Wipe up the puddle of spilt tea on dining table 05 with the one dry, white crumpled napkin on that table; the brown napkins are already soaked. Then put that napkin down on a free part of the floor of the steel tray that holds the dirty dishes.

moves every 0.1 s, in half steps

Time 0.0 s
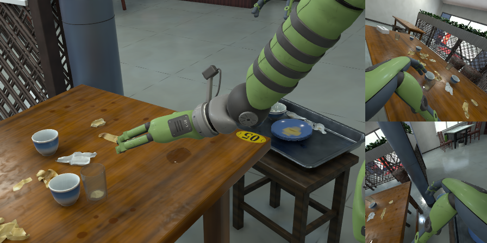C527 R566593607441566454445508583118t515472641i523610644m506610644e681514559 L478615458461560570588501548118t515527641i523390644m506390644e576513399

R502498499 L502498499m500501500
L494500506498498501500t500495502i500506500m500506500
L482502516494496502500t500489502i500512500m500512500
L464504533488494503500t500489501i500512500m500512500
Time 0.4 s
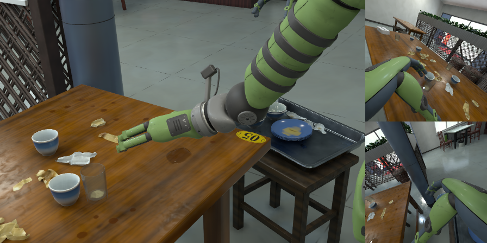C527 R566593607441566454445508583118t515472641i523610644m506610644e681514559 L477616459460560569587502549105t515519643i523399644m506399644e575513399

L446504546481492503500t500492503i500512500m500512500
L437506557479490504500t500489500i500512500m500512500
L431508563474488505500t500486501i500512500m500512500
L431510566475486506500t500490499i500512500m500512500
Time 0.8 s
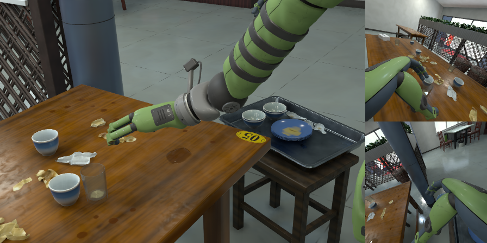C527 R566593607441566454445508583118t515472641i523610644m506610644e681514559 L467617467456567560585510552075t515505645i523415644m506415644e566515405

L429510567474486507500i500512500m500512500
L428510565475488506500i500512500m500512500
L428510565474490505500t500495499i500512500m500512500
L428510565476494503500t500494501i500512500m500512500
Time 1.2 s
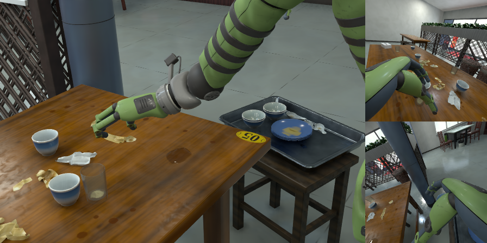C527 R566593607441566454445508583118t515472641i523610644m506610644e681514559 L455619476450573547581519555056t515502645i523431644m506431644e554518415

L428510565477496501500t500489501i500512500m500512500
L425510565478500500500t500489501i500512500m500512500
L425512565478502495500t500488501i500506500m500505500
L425516565479506492500t500488501i500505500m500505500
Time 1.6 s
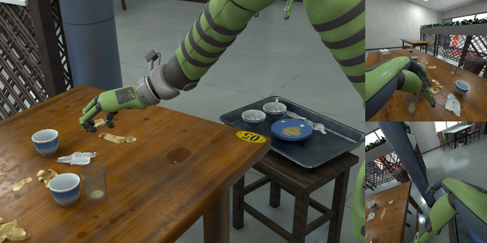C527 R566593607441566454445508583118t515472641i523610644m506610644e681514559 L444622486451578538581525553030t515488646i523443644m506443644e545523426

L427520564478508488500t500488501
L428524562479510482500t500488500
L430530561479512478500t500497500i499503499m500502499
L432536560483514477500t500486500i498510496m500506497
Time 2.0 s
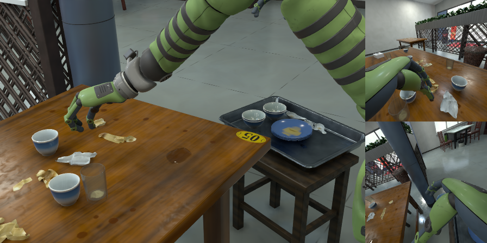C527 R566593607441566454445508583118t515472641i523610644m506610644e681514559 L433626495461587531586523546014t515476647i523447643m506446643e537529436

L435544558490514478500t500497500i500499500m501500500
L440554555498514478500t500493500i500501500m500501500
L447562551502512477500t500503499i501495502m500497501
L454570546504512476500m500498501
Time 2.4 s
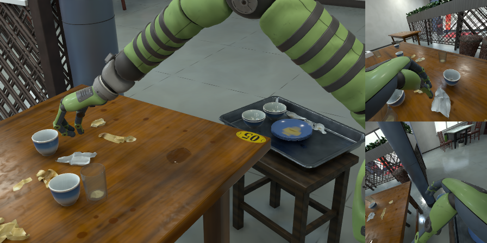C527 R566593607441566454445508583118t515472641i523610644m506610644e681514559 L426634503472591530591514540007t515470647i522449643m506447643e529538444

L460574542503510479500
L469576537504510481500
L477572531504508483500
L483562522501506487500
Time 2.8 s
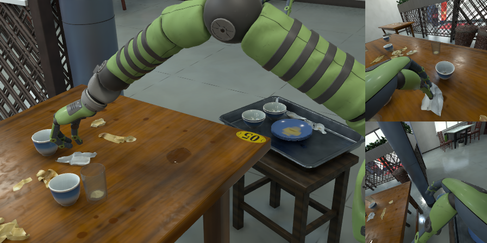C527 R566593607441566454445508583118t515472641i523610644m506610644e681514559 L420647510485593533594502535011t515472646i523446644m506446644e520549446

L489550516
L496538512
L498526508
L500516504
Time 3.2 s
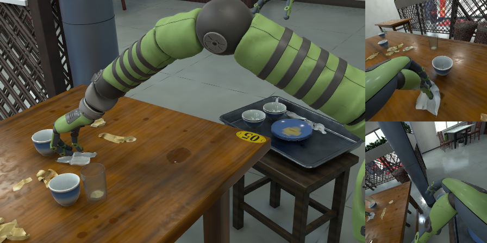C527 R566593607441566454445508583118t515472641i523610644m506610644e681514559 L419653512488594533594500534011t515472646i523446644m506446644e517555448

hold
L500502500500500500500
hold
hold
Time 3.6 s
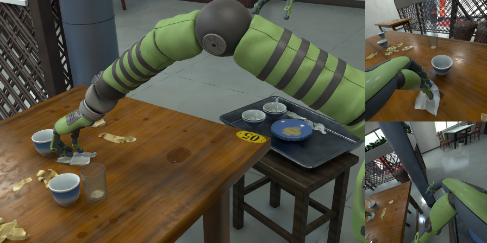C527 R566593607441566454445508583118t515472641i523610644m506610644e681514559 L419654512488594533594500534011t515472646i523446644m506446644e516556449

hold
hold
hold
L503496498
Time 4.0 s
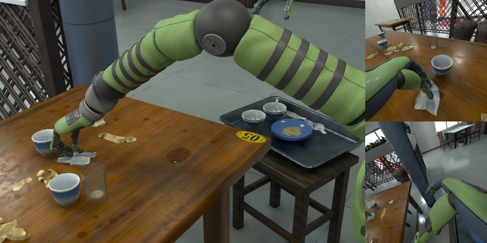C527 R566593607441566454445508583118t515472641i523610644m506610644e681514559 L419654512488594533594500534011t515472646i523446644m506446644e516556449

L503494498
hold
hold
hold
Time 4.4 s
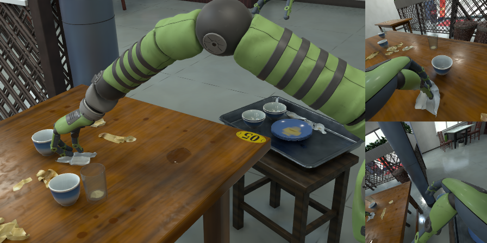C527 R566593607441566454445508583118t515472641i523610644m506610644e681514559 L420654512488594533594500534011t515472646i523446644m506446644e517556448

hold
L502500499
L502504499
L502508499
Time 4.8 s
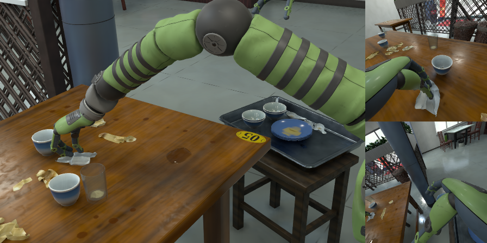C527 R566593607441566454445508583118t515472641i523610644m506610644e681514559 L420654512488594533594500534011t515472646i523446644m506446644e517556449

L503512498
L503512498
L503512498
L502512499
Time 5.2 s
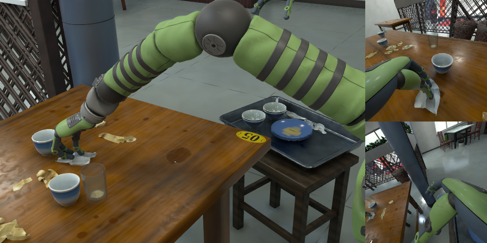C527 R566593607441566454445508583118t515472641i523610644m506610644e681514559 L420656512488594533594500534011t515472646i523446644m506446644e516556449

L502512499
L502512499
L502510499
L502512499
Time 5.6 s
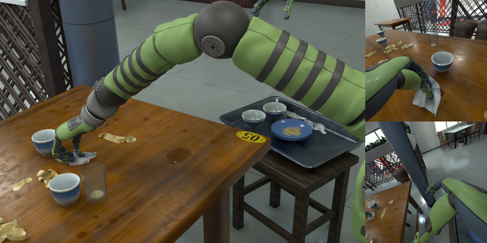C527 R566593607441566454445508583118t515472641i523610644m506610644e681514559 L420658512488594533594500534011t515472646i523446644m506446644e516557450

L502512499
L502514499
L502498499
hold
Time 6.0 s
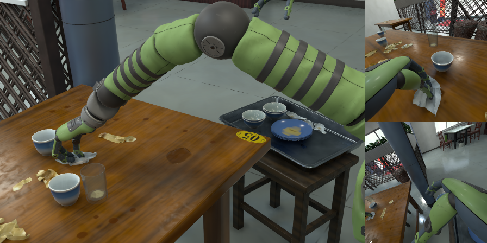C527 R566593607441566454445508583118t515472641i523610644m506610644e681514559 L420658512488594533594500534010t515472646i523446644m506446643e516558450

Lt499501500
Lm499499501
hold
hold
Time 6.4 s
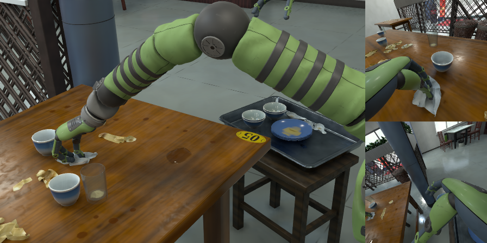C527 R566593607441566454445508583118t515472641i523610644m506610644e681514559 L420658512488594533594500534011t515473646i523446644m506446644e516558450

L506500498m500499501
L522500498499502498500
L545500500497504499500
L575500499497506499500m500499501
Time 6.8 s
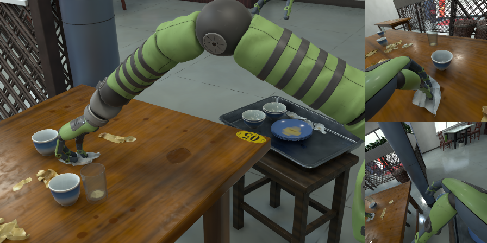C527 R566593607441566454445508583118t515472641i523610644m506610644e681514559 L422658512489594533594500533012t515473646i523446644m506446644e517556449

L604500500497508499500
L622500498497510499500
L632500499496512498500
L634500498496512498500m501499500
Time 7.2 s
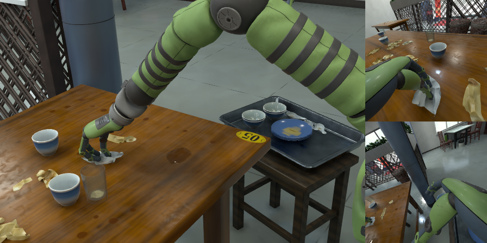C527 R566593607441566454445508583118t515472641i523610644m506610644e681514559 L438658512490594532596501529012t515473646i523446644m506445644e523546450

L637500498496512498500
L635500499496512498500
L635500499496512498500
L632500499496514498500m500501500
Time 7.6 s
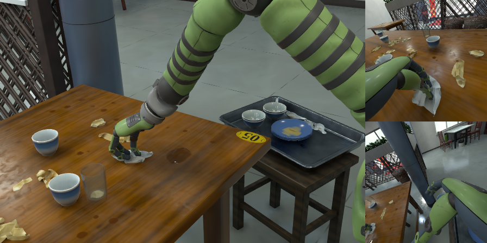C527 R566593607441566454445508583118t515472641i523610644m506610644e681514559 L461658512493595530598501522012t515473646i523446644m507444644e530538448

L631502497496514498500
L624502497496512498500m499501500
L613502499498512497500
L599502499498510497500
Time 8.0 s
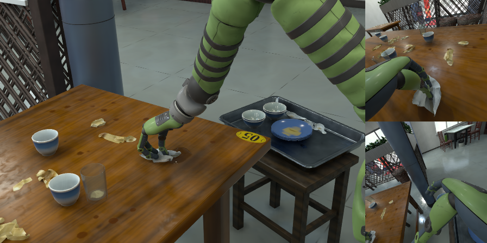C527 R566593607441566454445508583118t515472641i523610644m506610644e681514559 L477658511495596529599501516012t515473646i523446644m506445644e536532445

L583502499499508498500
L563502498t501500500
L545502500
L532502506
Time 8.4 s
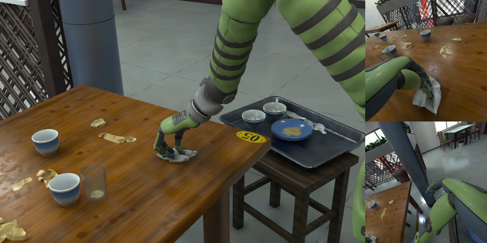C527 R566593607441566454445508583118t515472641i523610644m506610644e681514559 L489658511496596528599500513011t516472646i523446644m506445644e538529444

L525502513
L517502520499500498500
L511502524t499500500
L501502523
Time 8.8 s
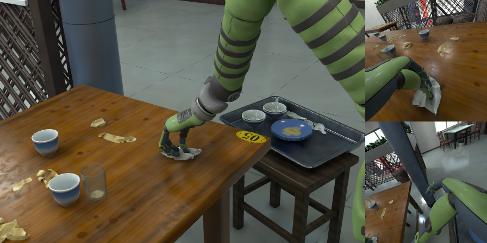C527 R566593607441566454445508583118t515472641i523610644m506610644e681514559 L492658514496596528599500513011t515472646i523446644m506446643e539529446

L491504520m501500500
L480502510
L473502498
L471502485
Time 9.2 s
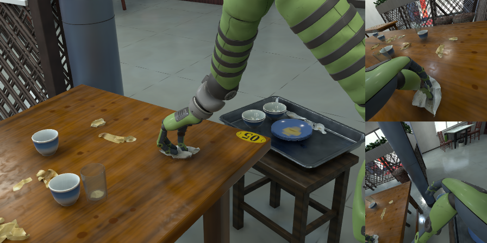C527 R566593607441566454445508583118t515472641i523610644m506610644e681514559 L490658516497596528599500512012t515473646i523446644m507447643e539530448

L474502474m500498501
L484500468
L495500465t500498500
L509500473m499498502
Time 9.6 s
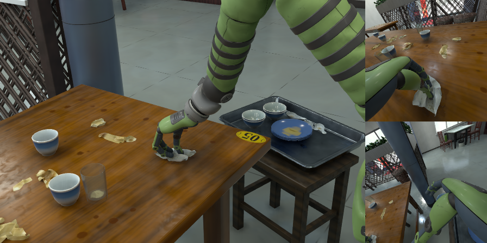C527 R566593607441566454445508583118t515472641i523610644m506610644e681514559 L487658511497596528599500512011t515472646i523446644m507446643e538530445

L521500484
L528502503t499499500
L532502517t499500500
L527502530t500501500
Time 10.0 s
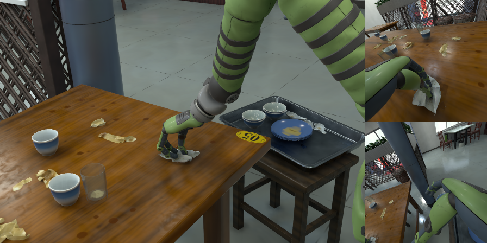C527 R566593607441566454445508583118t515472641i523610644m506610644e681514559 L491658511496596528599500513011t515472646i523446644m506444644e539529445

L517504537
L501504535
L485504529m501500500
L473504513
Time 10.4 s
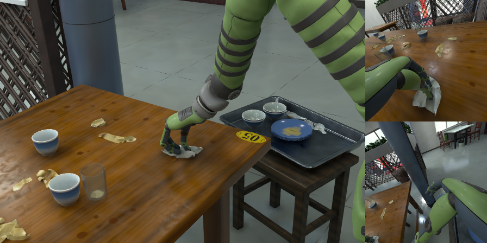C527 R566593607441566454445508583118t515472641i523610644m506610644e681514559 L492658516497596528599500513011t515472646i523446644m506446643e539530448

L462502496
L462502477
L466500462
L480500454t499499500m500497502
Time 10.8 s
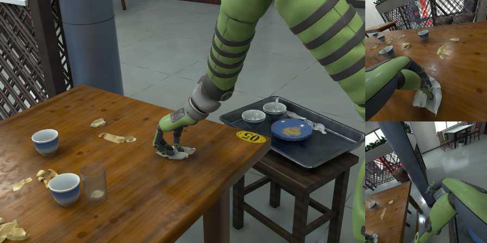C527 R566593607441566454445508583118t515472641i523610644m506610644e681514559 L487658514497596528599500512012t516473646i523446644m507447643e538530447

L494500454
L501500464
Lt499499500
Lm499498501
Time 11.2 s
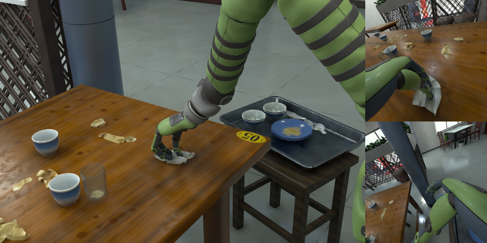C527 R566593607441566454445508583118t515472641i523610644m506610644e681514559 L487658509497596528599500512012t515472646i523446644m507445644e538529443

hold
Lt500499500
hold
hold
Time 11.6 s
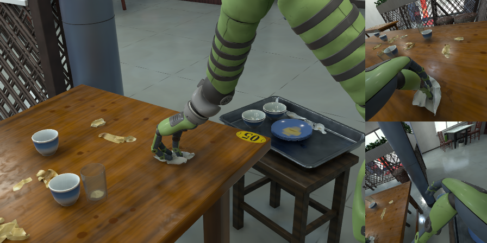C527 R566593607441566454445508583118t515472641i523610644m506610644e681514559 L487658509497596528599500512011t514472646i523446644m506445644e539529443

L500490496m500499501
L501478494m500499500
L504472488
L510472479t500501500m500501499
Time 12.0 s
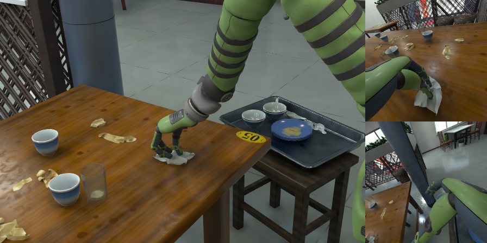C527 R566593607441566454445508583118t515472641i523610644m506610644e681514559 L487656508497596528599500513011t514472646i523446644m506444644e540528442

L517490470
L519508467
L515522471
L512524485
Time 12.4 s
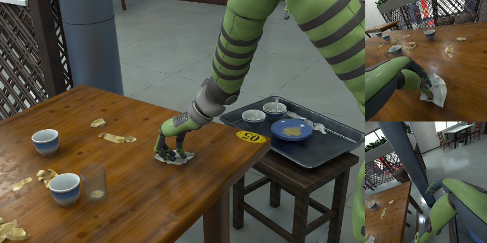C527 R566593607441566454445508583118t515472641i523610644m506610644e681514559 L490656504497596528599500513012t514472646i523446644m506445644e541526439

L523518507
L538510530
L548504557
L544500576
